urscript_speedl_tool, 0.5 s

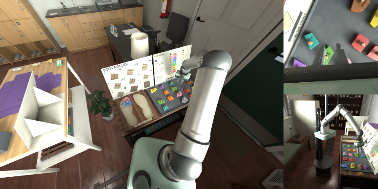R 357 646 621, 11 97 20, 87 0 -49, 25. Base. Head 10 54. Camera 734, 0 81 59, 100 0 0

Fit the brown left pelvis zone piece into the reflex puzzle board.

speedl(in_tool([0.185, 0.152, 0.060, -0.11, 0.09, 0.43]), a=5)
rq_move(196)
set_base([0.000, 0.000, 0.000])
set_head([0.00, 0.00])
